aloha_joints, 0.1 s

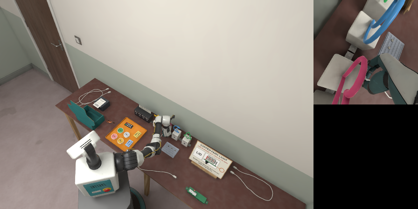R joints 29 35 55 28 -95 127, 437 -542 47, 41 33 -85, -73 -44 -52, 5, tips 12 37 123, 24 57 125, 6 58 124, -10 43 56, -22 41 51. Torso joints 430. Base. Camera -505 -186 1617, 63 -18 -76, -23 -97 4
[0.503, 0.614, 0.957, 0.490, -1.656, 2.222, 0.06, 0.012, 0.037, 0.123, 0.024, 0.057, 0.125, 0.006, 0.058, 0.124, -0.010, 0.043, 0.056, -0.022, 0.041, 0.051, 0.430, 0.000, 0.000, 0.000]

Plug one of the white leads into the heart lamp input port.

[0.547, 0.610, 0.898, 0.466, -1.630, 2.198, 0.00, 0.018, 0.061, 0.114, 0.021, 0.045, 0.120, 0.005, 0.047, 0.119, -0.011, 0.043, 0.056, -0.021, 0.041, 0.051, 0.430, 0.000, 0.000, 0.000]
